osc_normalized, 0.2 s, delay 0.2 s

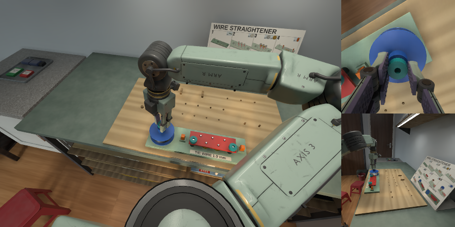R 535 117 874, -1 0 -100, 48 88 0, 26. Base. Camera 230 16 1316, 62 13 -77, 21 -98 0

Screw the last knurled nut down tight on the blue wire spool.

[-0.004, -0.002, -0.001, 0.007, 0.001, -0.613, 0.61, 0.000, 0.000, 0.000]
